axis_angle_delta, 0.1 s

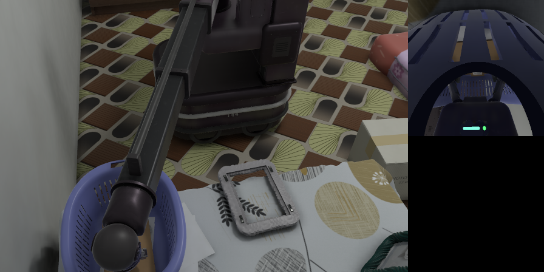R 437 955 37, 1 -41 -91, 100 1 0, 50. Camera 366 1378 773, -15 -70 -70, -98 21 0

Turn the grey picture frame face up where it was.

position: 0.0 0.0 2.8
